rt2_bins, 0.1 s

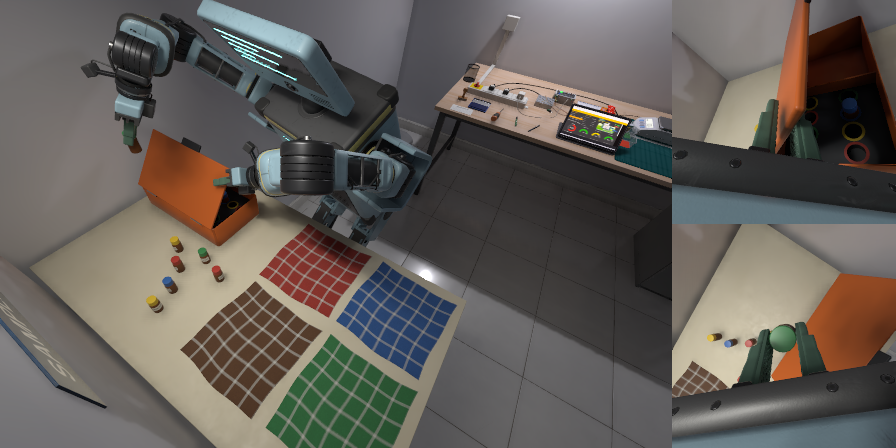R 525 -239 378, 35 -23 -91, -52 -85 2, 26. L 375 -134 212, 50 -77 -39, -76 -17 -63, 14. Base. Camera 638 592 831, -49 -45 -74, -72 69 6

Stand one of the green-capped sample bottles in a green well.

0 122 129 130 128 128 128 205 131 129 130 126 134 128 223 128 128 128
